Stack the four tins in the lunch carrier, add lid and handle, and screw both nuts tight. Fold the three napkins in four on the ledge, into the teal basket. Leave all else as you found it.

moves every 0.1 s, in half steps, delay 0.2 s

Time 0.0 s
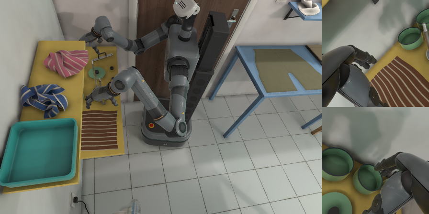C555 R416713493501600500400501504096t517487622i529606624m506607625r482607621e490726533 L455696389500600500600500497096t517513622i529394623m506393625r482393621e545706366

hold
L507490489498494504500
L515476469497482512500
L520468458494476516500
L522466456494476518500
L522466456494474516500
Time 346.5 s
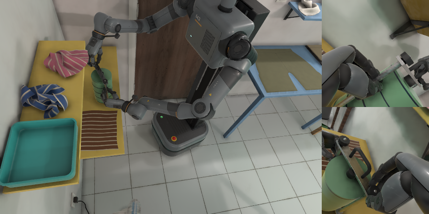C555 R436695453498600496449496414017t517528623i525561624m506562624r487540564e508679533 L453716425453500588588500547000t517458623i524447624m506449624r487445621e572674376

R502498500500538500500r500500497
R502498500500536500500r500500497
R500498500500536502500
R500498500500538502500r500501497
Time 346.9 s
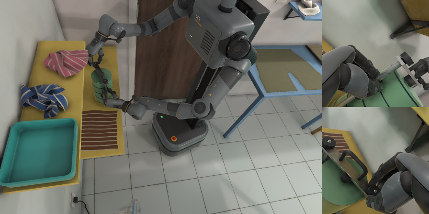C555 R436695453497600497427496432017t516528623i525562624m506563625r487540561e511682531 L453716425453500588588500547000t517458623i524447624m506449624r487445621e572674376

R502496500500538500500
R502498500502538500500
R500498500502536500500r500501499
R502496502500536500500
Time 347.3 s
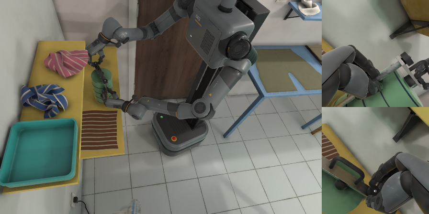C555 R436695453496600498410496458017t517528623i525562624m506563625r487541557e513685526 L453716425453500588588500547000t517458623i524447624m506449624r487445621e572674376

R502496502500536500500
R502498502502538500500
R500496500502538500500
R500496502500538500500
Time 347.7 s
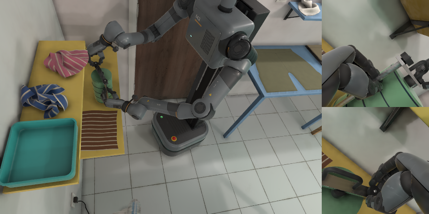C555 R436695453496600499401496484017t517528623i525562624m506562625r487542557e514686520 L453716425453500588588500547000t517458623i524447624m506449624r487445621e572674376

R502496502500536502500
R502496502500536502500t501513497m500493497r500501500
R502496502500536500500t501515496i499493498m500492497
R502496502500538500500t502517495i499492497m500492496
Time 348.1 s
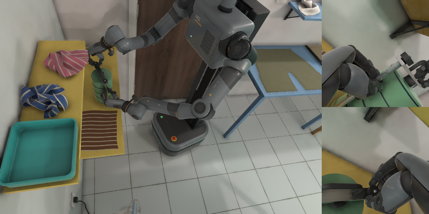C555 R436695453496600500401496511017t517528623i525561624m506562625r486542557e514686514 L453716425453500588588500547000t517458623i524447624m506449624r487445621e572674376

R500496502502538500500
R502496502502534500500
R502496502500522500500t502517495
hold
